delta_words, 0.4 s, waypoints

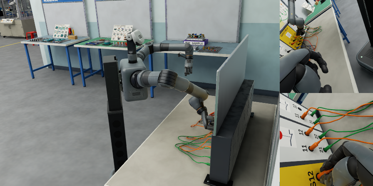R 424 794 1313, 86 19 -47, -45 71 -54, 0, tips 16 37 123, 24 58 127, 6 43 122, -14 43 56. L 358 729 2080, 0 100 0, 16 0 99, 14, tips 17 -25 108, 26 -68 109, 6 -44 75, -13 -41 66. Base. Camera 921, -2 39 92, 100 6 0

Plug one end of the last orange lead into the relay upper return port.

R left 3 down 1 away 2 tipaway 0 open 33t501481501i501513498m500531503r500497509 L right 3 down 1 near 2 tipaway 0 open 1t500500500i499500500m500500500r500500500 B500500500
